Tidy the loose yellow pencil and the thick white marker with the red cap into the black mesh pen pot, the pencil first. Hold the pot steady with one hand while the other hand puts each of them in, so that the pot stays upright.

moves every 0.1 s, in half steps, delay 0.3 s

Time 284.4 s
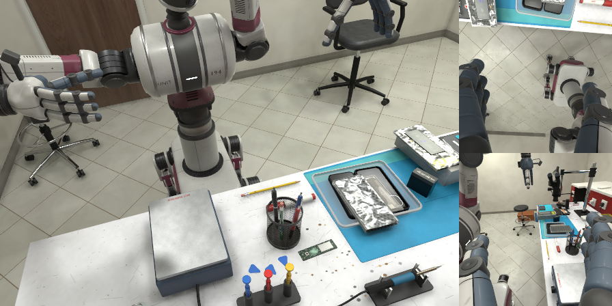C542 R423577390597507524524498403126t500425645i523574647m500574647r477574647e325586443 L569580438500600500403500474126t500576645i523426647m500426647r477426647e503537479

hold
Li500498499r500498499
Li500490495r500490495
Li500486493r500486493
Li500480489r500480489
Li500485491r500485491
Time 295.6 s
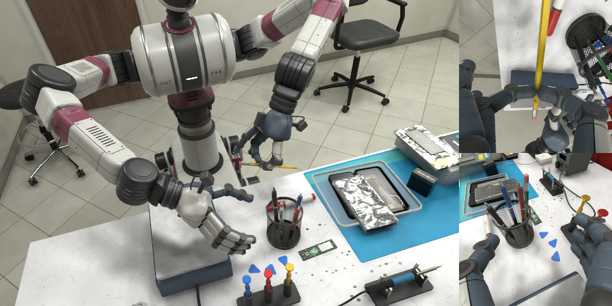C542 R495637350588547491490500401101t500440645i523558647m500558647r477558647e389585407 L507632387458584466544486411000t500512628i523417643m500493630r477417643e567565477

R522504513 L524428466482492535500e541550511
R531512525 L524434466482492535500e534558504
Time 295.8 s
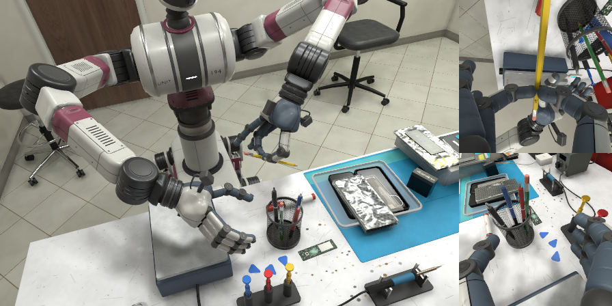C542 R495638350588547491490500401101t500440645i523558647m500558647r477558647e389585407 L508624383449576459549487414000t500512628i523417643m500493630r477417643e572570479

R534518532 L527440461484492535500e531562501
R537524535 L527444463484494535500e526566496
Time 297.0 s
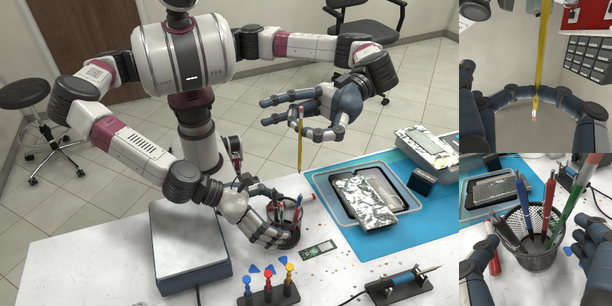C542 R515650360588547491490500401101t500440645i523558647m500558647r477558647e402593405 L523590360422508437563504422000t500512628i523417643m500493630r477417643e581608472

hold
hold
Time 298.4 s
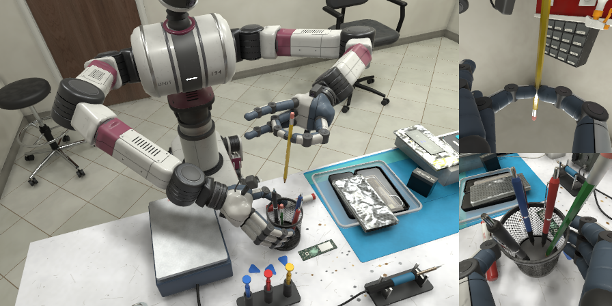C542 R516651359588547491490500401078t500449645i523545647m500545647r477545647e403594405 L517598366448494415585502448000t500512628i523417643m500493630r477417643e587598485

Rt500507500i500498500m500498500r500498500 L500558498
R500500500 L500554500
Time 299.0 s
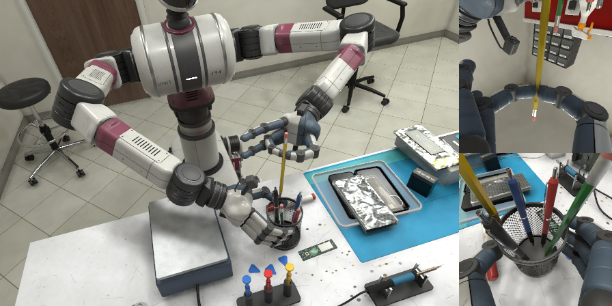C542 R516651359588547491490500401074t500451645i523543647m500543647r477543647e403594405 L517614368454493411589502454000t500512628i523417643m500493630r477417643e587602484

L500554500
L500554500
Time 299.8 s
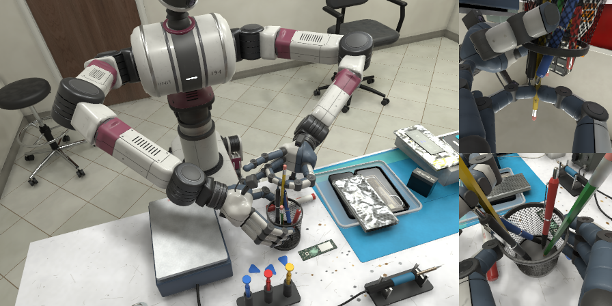C542 R516651359588547490489499401074t500452645i523543647m500543647r477543647e403594405 L517632368454492411589501454001t500511628i523417643m500493630r477417643e587612481

hold
L499552496
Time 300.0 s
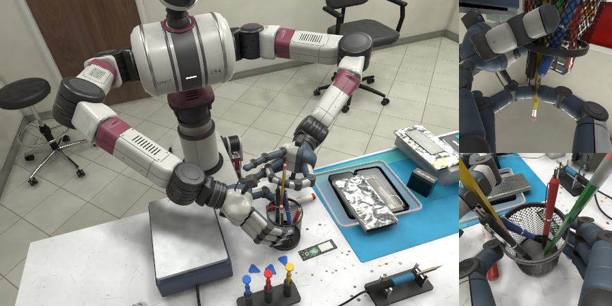C542 R516651360588547490489499401074t500453645i523544647m500544647r477544647e403594405 L517633368455490411589501454001t500511628i523417643m500493630r477417643e586613481

hold
hold
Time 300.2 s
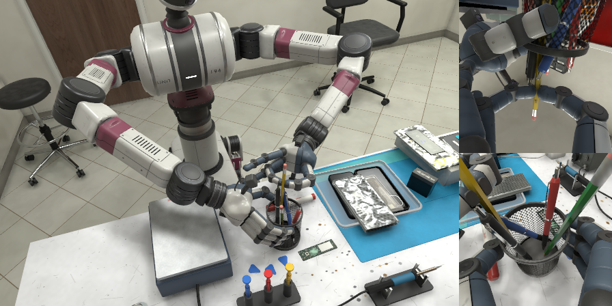C542 R516651360588547490489499401074t500453645i523544647m500544647r477544647e404595405 L517633368455490411589501454000t500511628i523417643m500493630r477417643e586613481

L499540496
L499526496
L499514496
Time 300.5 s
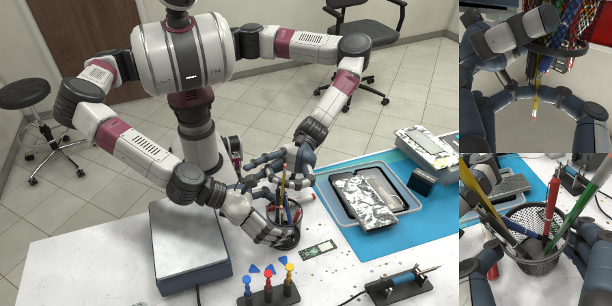C542 R516651360588547490489499401074t500453645i523544647m500544647r477544647e403595405 L517633368455490411589501454001t500511628i523417643m500493630r477417643e586613481

L498504498
L498498498
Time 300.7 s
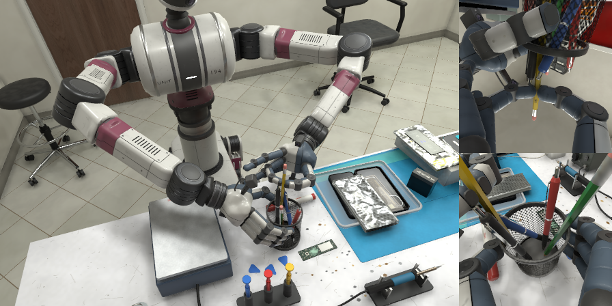C542 R516651360588547490489499401074t500453645i523544647m500544647r477544647e403595405 L517633368455491411589502454001t500511628i523417643m500493630r477417643e587613481

L500494498
hold
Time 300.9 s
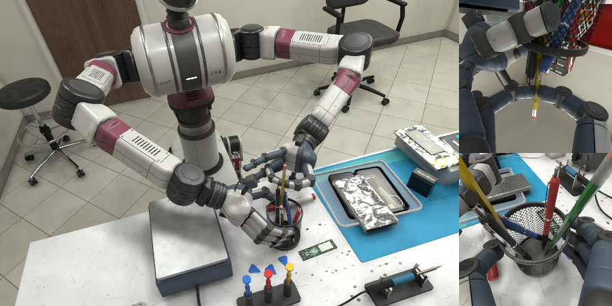C542 R516651359588547490489500401074t500453645i523544647m500544647r477544647e403594405 L517633368454493411589502454001t500511628i523417643m500493630r477417643e587612481

L500494500t500499500i500499499m500503499r500499499
Li500497498r500497498
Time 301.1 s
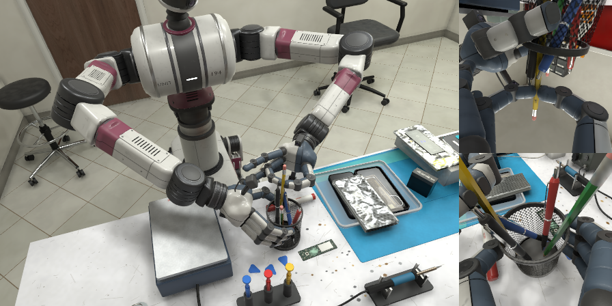C542 R516651359588547490489500401074t500452645i523543647m500544647r477544647e403594405 L517632368454493411589502454000t500511628i523417643m500493630r477417643e587611481

L500502500t500498499i500496498r500496498
Lm500504498
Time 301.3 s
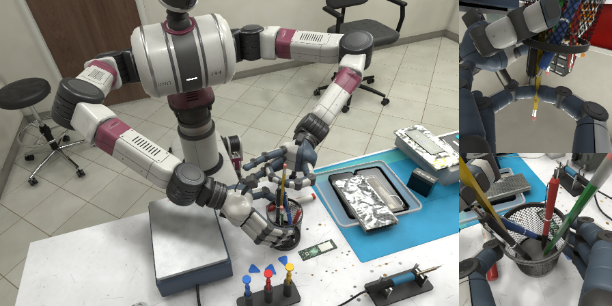C542 R516651359588547490490499401074t500452645i523543647m500544647r477544647e403594405 L517631368454493411589501454001t500512628i523417643m500493630r477417643e587611481

hold
L500506500
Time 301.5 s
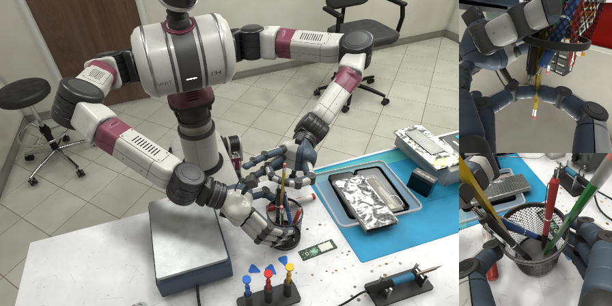C542 R516651359588547490490499401074t500452645i523543647m500544647r477544647e403594405 L517631368454493411589501454001t500512629i523416642m500493630r477416642e587611481

L500508500
hold
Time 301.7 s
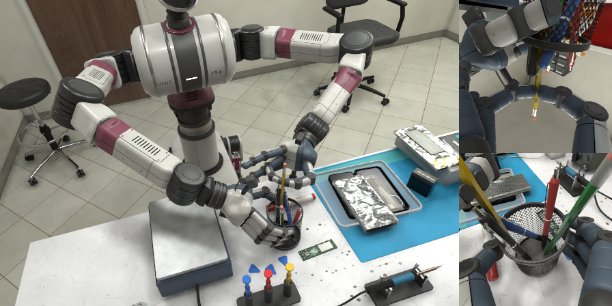C542 R516651359588547491490499401074t500452645i523543647m500544647r477544647e403594405 L517631368454493411589501454000t500512629i523413641m500494630r477413641e587611481

Li500501500r500501500
Lt500497499
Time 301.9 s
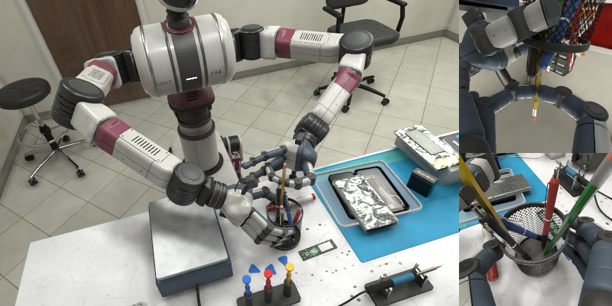C542 R516651359588547491490499401074t500452645i523543647m500544647r477544647e403594405 L517632368454493411589501454000t500512629i523413641m500494630r477413641e587611481

Li500501501m500505498r500501501
L500502500t500499500m500502499
L502500500t500501500i500499500m500500499r500499500
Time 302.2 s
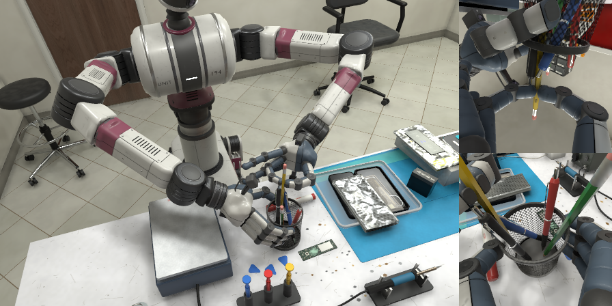C542 R516651359588547491490499401074t500452645i523543647m500544647r477544647e403594405 L517632368454493411589501454000t500512629i523414641m500493630r477414641e587611481

L502498502t500502500m500498500
L503498505t500503500m500497500
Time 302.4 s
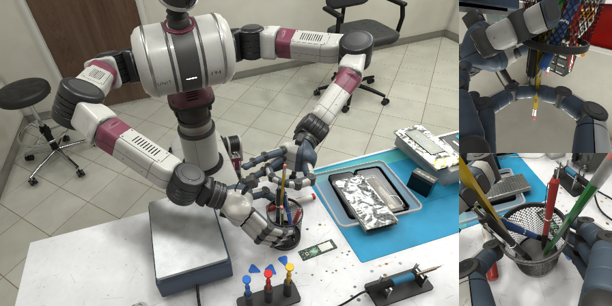C542 R516651359588547491490499401074t500452645i523543647m500544647r477544647e403594405 L517632368454493411589501454000t500511629i523414641m500493631r477414641e587611481

Lt500504500m500496500
Lt500507500i500493495m500491500r500493495
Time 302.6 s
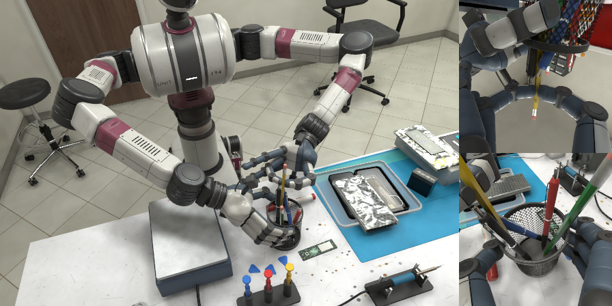C542 R516651359588547491490500401074t500452645i523543647m500544647r477544647e403594405 L517632368454493411589501454001t500512629i523414641m500493630r477414641e587611482

Lt500505500i500489492r500489492
Li500488492r500488492
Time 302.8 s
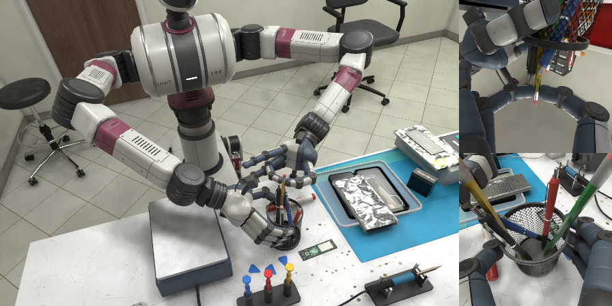C542 R516651359588547491490500401074t500452645i523543647m500544647r477544647e403594405 L517631368454493411589501454005t500514629i523413641m500491631r477413641e587611482

Li500490493m500497500r500490493
Li500494495r500494495
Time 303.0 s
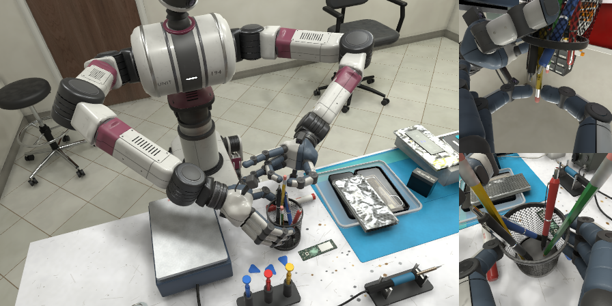C542 R516651359588547491490500401074t500452645i523543647m500544647r477544647e403594405 L517631368454493411589501454014t500518629i523408638m500486630r477408638e587611482

Li500497497r500497497
L500500500i500498498r500498498
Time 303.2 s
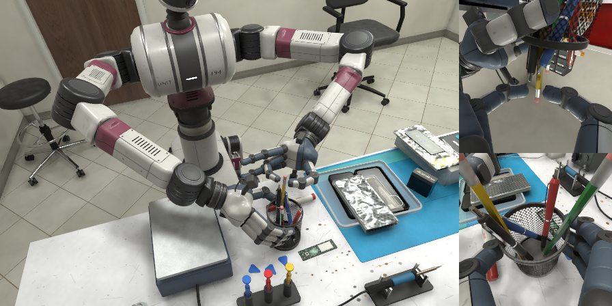C542 R516651359588547491490500401074t500452645i523543647m500544647r477544647e403594405 L517631368454493411589501454017t500519629i523401632m500483631r477401632e587611482

Li500496496r500496496
Li500496496r500496496
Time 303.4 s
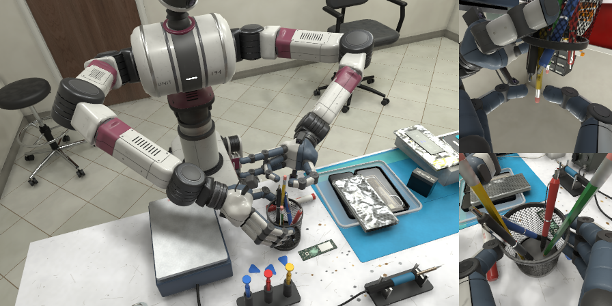C542 R516651359588547491490500401074t500452645i523543647m500544647r477544647e403594405 L517631368454493411589501454018t500519629i523401632m500483631r477401632e587611482

L500500502
hold
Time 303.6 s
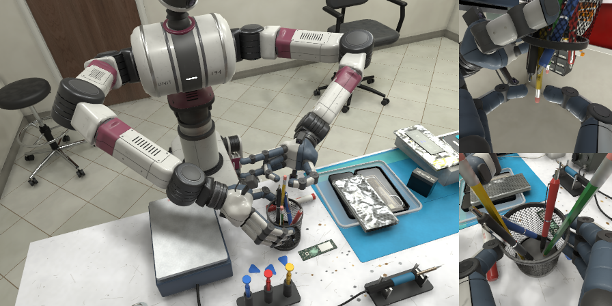C542 R516651359588547491490500401074t500452645i523543647m500544647r477544647e403594405 L517631368454493411589501454019t500519629i523401632m500483631r477401632e587611482

Lt500504500m500496500
L503496505
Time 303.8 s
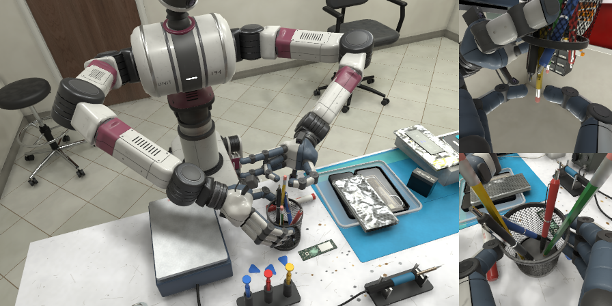C542 R516651359588547491490500401074t500452645i523543647m500544647r477544647e403594405 L517631369454493411589501454019t500519629i523401632m500483631r477401632e587611482

L506490512
L510484521
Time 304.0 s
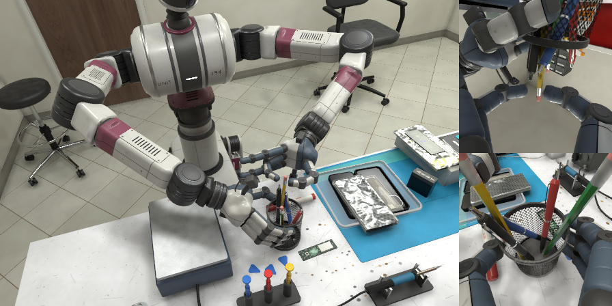C542 R516651359588547491490500401074t500452645i523543647m500544647r477544647e403594405 L517631369454493411589501454019t500519629i523401632m500483631r477401632e587611482

L511482523502500498500
L516488522508504490500
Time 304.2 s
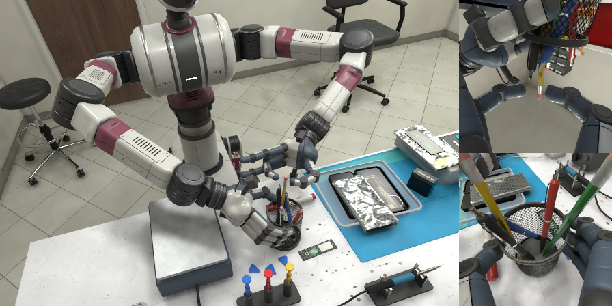C542 R516651359588547491490500401074t500452645i523543647m500544647r477544647e403594405 L518630370454493411589501454025t500522629i523401633m500479631r477401633e588610484

L514496518517510481500
L516500512522512476500
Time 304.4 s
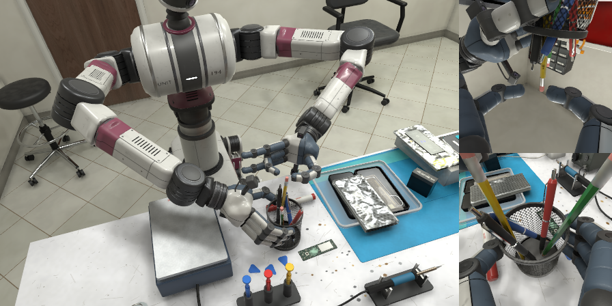C542 R516651359588547491490500401074t500452645i523543647m500544647r477544647e403594405 L519628372454494411589501454026t500523629i523401633m500479631r477401633e589609487

L516504510524514475500
L515506507525516473500
